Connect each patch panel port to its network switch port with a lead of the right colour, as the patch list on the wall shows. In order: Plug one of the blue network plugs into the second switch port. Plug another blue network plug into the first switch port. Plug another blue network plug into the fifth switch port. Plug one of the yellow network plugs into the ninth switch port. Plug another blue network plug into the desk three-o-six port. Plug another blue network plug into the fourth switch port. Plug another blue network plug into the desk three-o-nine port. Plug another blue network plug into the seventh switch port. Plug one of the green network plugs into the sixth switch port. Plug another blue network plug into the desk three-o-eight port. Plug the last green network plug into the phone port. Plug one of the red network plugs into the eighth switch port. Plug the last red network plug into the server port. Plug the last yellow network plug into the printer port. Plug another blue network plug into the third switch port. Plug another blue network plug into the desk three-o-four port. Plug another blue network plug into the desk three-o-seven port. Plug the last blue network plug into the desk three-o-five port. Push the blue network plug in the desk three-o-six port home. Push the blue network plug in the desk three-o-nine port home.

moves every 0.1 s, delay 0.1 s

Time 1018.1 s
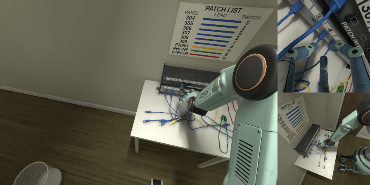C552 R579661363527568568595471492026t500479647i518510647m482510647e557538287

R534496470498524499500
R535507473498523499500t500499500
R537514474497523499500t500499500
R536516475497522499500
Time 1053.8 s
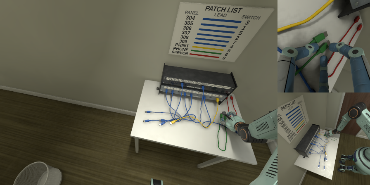C552 R641687339523571567593465505026t500479647i518511646m482510647e602560281

R502501505500502500500
R501501503
hold
hold
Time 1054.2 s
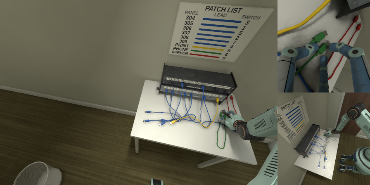C552 R642687341525571566593465503026t500479647i518511646m482510647e602561282

hold
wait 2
R499500500500502500500
R497500500500504500500
R496500501
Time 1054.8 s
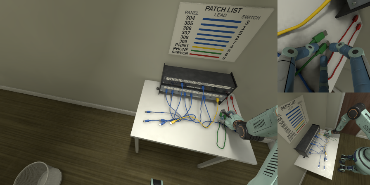C552 R641687341527571566594465500026t500479647i518511646m482510647e601561283

R497499501
R500499500
R503500499
R504500500
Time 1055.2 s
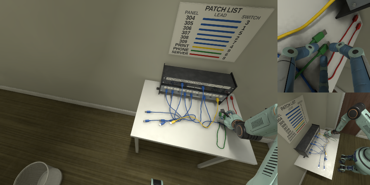C552 R641687341527571565593465500026t500479647i518511646m482510647e601560283

R504500501
R503500502
R502500503
R502501503
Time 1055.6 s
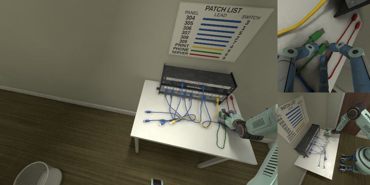C552 R642687342527571565594465500026t500479647i518511646m482510647e601561283

R501501503
hold
hold
hold
R501502500t500505500i496497500m505497500
